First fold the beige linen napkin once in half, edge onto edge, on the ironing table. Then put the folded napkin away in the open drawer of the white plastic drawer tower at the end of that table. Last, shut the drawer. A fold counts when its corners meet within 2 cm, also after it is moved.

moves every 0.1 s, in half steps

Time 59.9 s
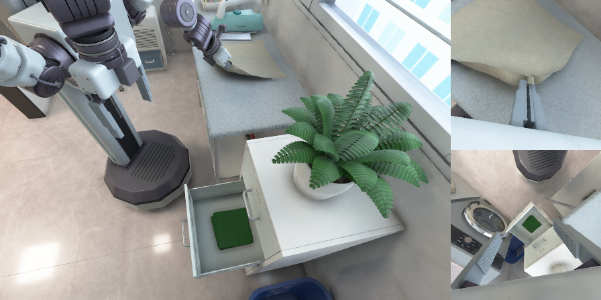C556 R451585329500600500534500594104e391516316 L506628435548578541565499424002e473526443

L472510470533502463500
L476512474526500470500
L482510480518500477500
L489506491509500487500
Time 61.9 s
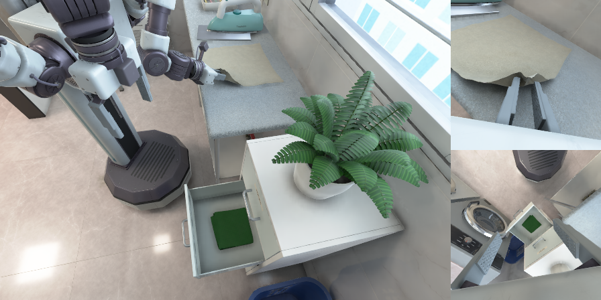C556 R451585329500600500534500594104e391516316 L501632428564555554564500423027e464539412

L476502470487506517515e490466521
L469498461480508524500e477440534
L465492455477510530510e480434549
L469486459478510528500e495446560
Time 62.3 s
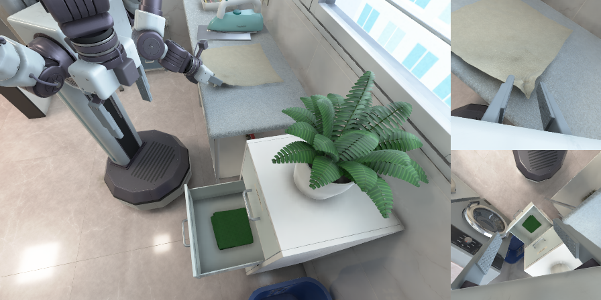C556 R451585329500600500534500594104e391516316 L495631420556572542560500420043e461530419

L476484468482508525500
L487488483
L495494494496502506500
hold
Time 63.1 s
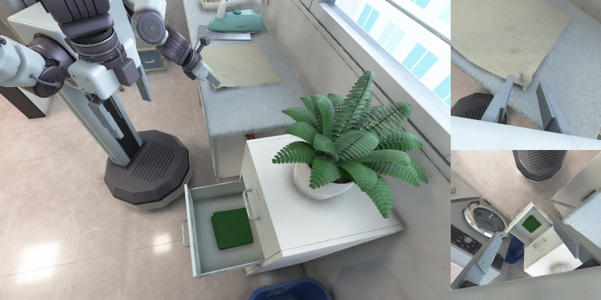C556 R451585329500600500534500594104e391516316 L494628416551579535557500418043e461524427

L549466512
L567460517500504500506
L584464523498514502500
L596474526498524502512e530492571
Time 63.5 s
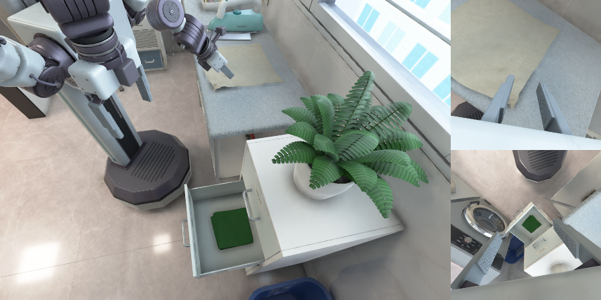C556 R451585329500600500534500594104e391516316 L508622420552579532552500415043e465522437

L602484528498532500500e545508584
L606486529498536498518e555520595
L608490531498536498500e564534605
L610490531498536496522e560542607
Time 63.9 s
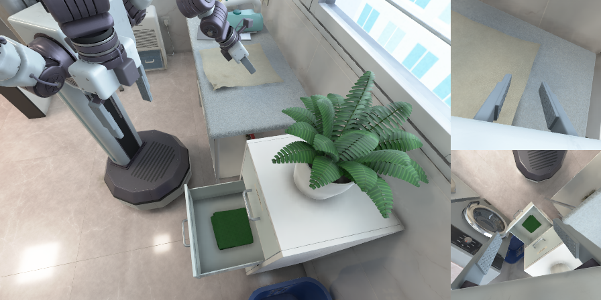C556 R451585329500600500534500594104e391516316 L530619425557580519531500405058e474524455

L608490531500538494500e559556611
L606490529501538492511e553568611
L606490531501536490500e546572606
L598492530501534490504e533568591
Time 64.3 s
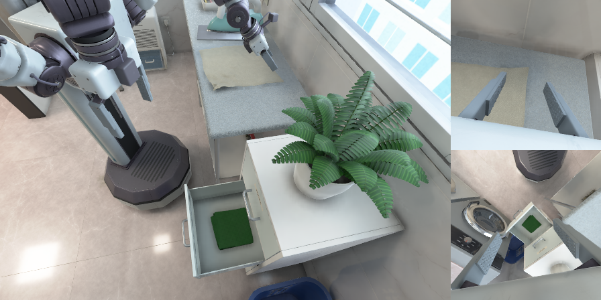C556 R451585329500600500534500594104e391516316 L551618431564577504507500400075e484536476

L580492525501528492500e522556570
L555492516501520492500e516546545
L528494506e512530523
hold
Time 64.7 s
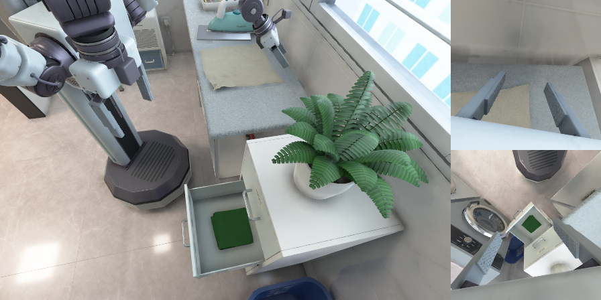C556 R451584329500600500534500594104e391516316 L561617434567575497495500400076e488545487

hold
hold
hold
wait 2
L498496498
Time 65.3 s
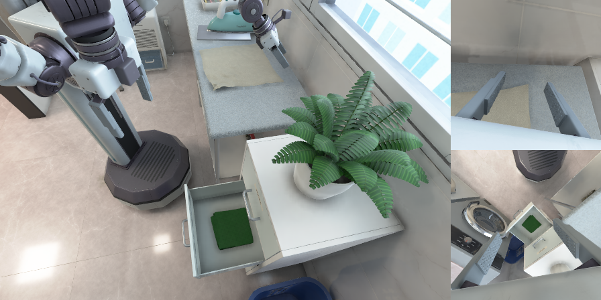C556 R451585329500600500534500594104e391516316 L561617434567574497495500400076e488545487

L496496496
hold
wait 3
R498498500
R496496498500498498500
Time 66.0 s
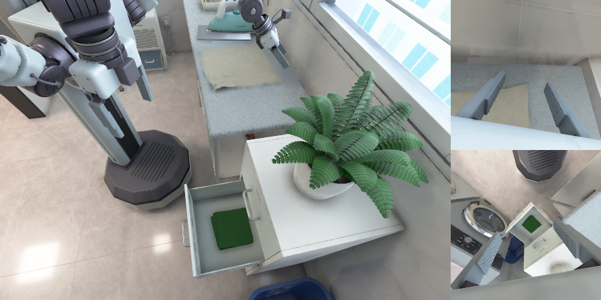C556 R451585329500600500534500594104e391516316 L561617433567574497495500400076e488545487

R493492493498496496500
R491490489498496496500
R487486485498494494500 L498498502
R485484481498492494500e474498500
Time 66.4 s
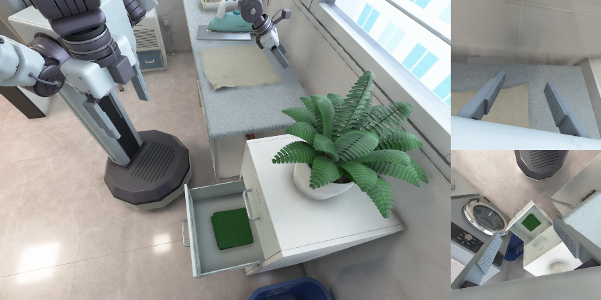C556 R450583327503600499531500595104e388516315 L561617433567574497495500400076e488545487

R484480477499490492500e466496501
R480478474499488490500e462496499
R476476472497486488500e456500496
R473476468495484488500e450502496
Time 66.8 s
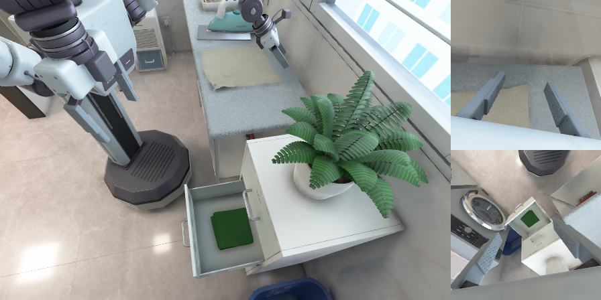C556 R447579322510599499523499597104e379515315 L561617433567574497495500400076e488545487

R471476466495482488500e448504496
R469474465495478486500e440506493
R465474465495476484500e434512493
R463474463493476483500e432516493
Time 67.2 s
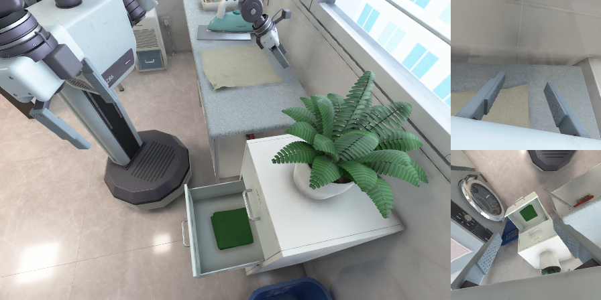C556 R441574315520598498509500600104e366517313 L561617433567574497495500400076e488545487

R459476463493474481500e430522492
R459480463491470481500e428528492
R457484464492468479500e427534490
R459486467490468479500e429538490
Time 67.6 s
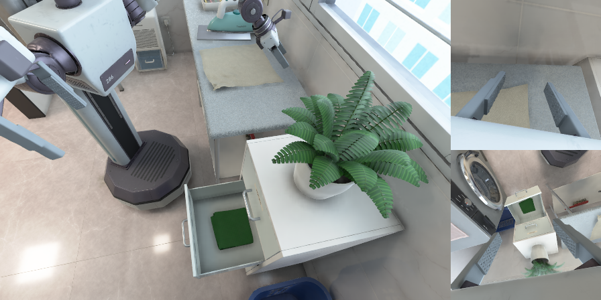C556 R433570307534594499489505599104e351523312 L561617433567574497495500400076e488545487

R460488471488464479500e431546488
R462494473486462477500e435552487
R464498475484460477500e437560483
R468502479482458476500e443564481
